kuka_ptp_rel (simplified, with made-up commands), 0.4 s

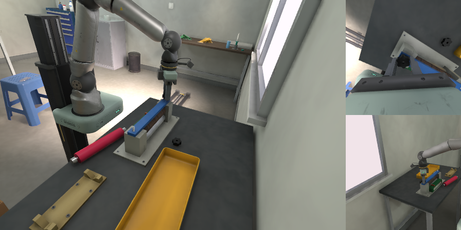R joints -14 10 -10 106 2 65 148, 479 37 928, 0 0 -100, 58 -82 0, 35. Torso joints 353. Camera 738 -616 1270, -27 80 -53, 92 37 10

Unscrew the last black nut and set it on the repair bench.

PTP_REL {A1 2.18, A2 -0.10, A3 2.46, A4 0.06, A5 -0.41, A6 -0.06, A7 -25.04}
GRIP(0.0)
